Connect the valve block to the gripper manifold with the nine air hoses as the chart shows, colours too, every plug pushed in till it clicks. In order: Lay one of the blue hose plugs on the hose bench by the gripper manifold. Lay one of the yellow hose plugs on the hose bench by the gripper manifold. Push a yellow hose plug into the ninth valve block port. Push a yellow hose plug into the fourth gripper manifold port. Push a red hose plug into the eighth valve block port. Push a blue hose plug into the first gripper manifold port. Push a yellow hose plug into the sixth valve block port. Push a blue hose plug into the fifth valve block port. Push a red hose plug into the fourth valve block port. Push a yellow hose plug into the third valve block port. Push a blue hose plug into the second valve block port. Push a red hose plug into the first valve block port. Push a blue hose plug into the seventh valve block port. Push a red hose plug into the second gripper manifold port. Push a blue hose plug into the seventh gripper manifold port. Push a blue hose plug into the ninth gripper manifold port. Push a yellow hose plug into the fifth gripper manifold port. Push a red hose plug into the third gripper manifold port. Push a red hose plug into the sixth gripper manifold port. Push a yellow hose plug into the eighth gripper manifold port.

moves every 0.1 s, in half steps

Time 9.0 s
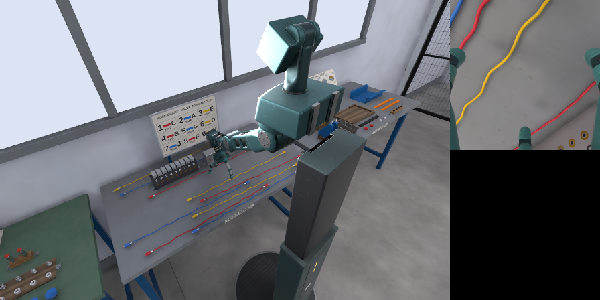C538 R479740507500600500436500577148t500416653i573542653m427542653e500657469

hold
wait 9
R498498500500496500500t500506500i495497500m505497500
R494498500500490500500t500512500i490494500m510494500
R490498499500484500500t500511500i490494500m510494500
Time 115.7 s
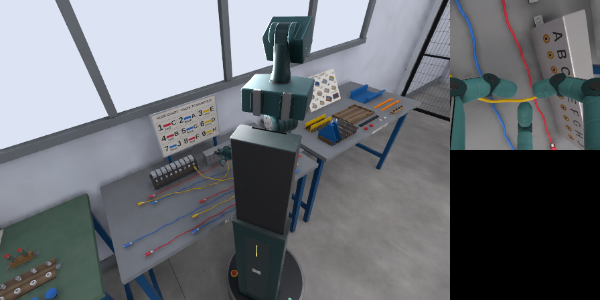C538 R477734524455579541528469591022t500481636i516509637m483510636e536694460

R457500405502484506500
R453508404503492508500
R448514406505500512500
R446516410507506515500
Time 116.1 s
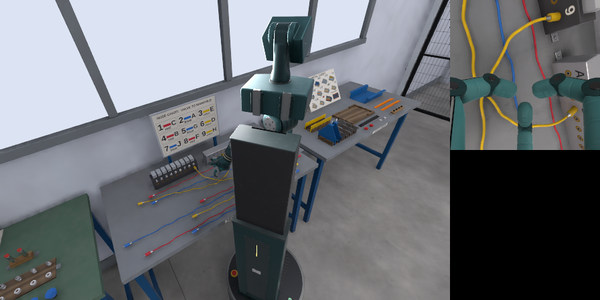C538 R466736504449575542527468591022t500481636i516509637m483510636e540697446

R446520412507510517500
R446522412507512517500
R448524410505506514500
R454522411503496512500
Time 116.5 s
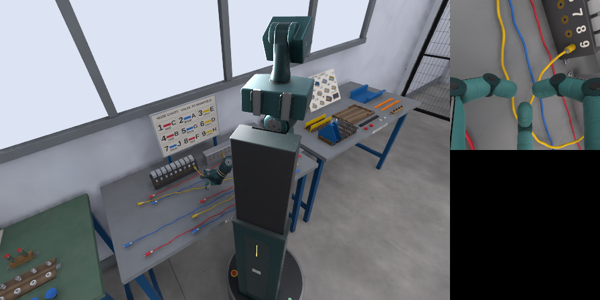C538 R455740484444567548535467587022t500481636i516509637m483510636e547698436

R469520422502480506500
R484516437500468500500
R497510456496464496500
R508504472495464492500
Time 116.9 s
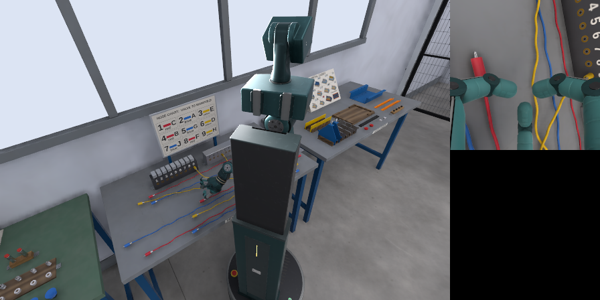C538 R452743471435568534515467593022t500481636i516509637m483510636e549698435

R513500483497464490500
R515500489499464490500
R519500493499466488500
R518500495499466488500
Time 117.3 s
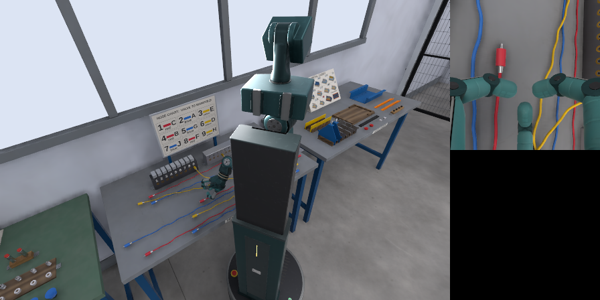C538 R456743468434574516487468594022t500481636i516509637m483510636e546698437

R517502493499466488500
R515504493499466488500
R515508493501466486500
R512510495503468488500
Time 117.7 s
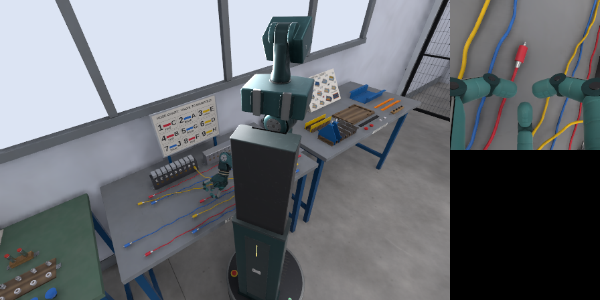C538 R459745466439579499460470587022t500481636i516509637m483510636e540698441

R506516494503472490500
R502520494503476490500
R496522494501482492500
R494524496500490496500
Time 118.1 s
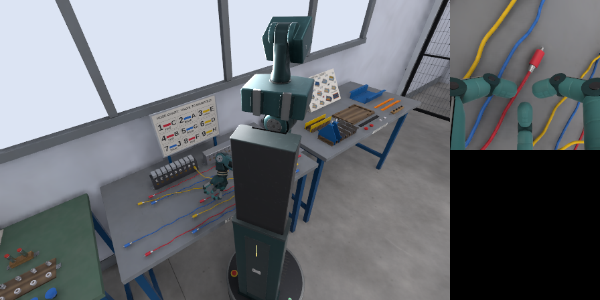C538 R459749465445583491445472579022t500481636i516509637m483510636e535697445

R494516498
hold
hold
hold
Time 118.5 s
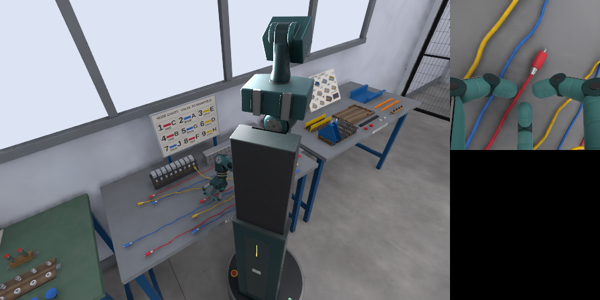C538 R459750465445583491445472578022t500481636i516509637m483510636e534697445

R490502499500498500500
R478504496
R470508496
R468510496
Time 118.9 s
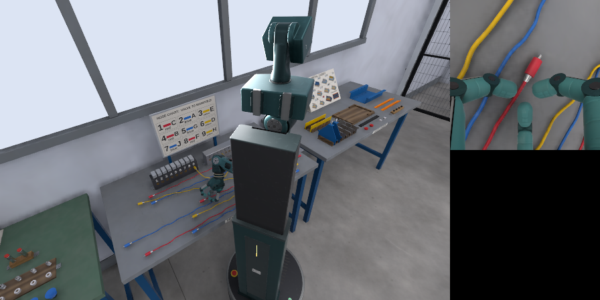C538 R454752464445583490444472578022t500481636i516509637m483510636e532696447

R470512496500498500500
R476514496
R482516497
R486514499
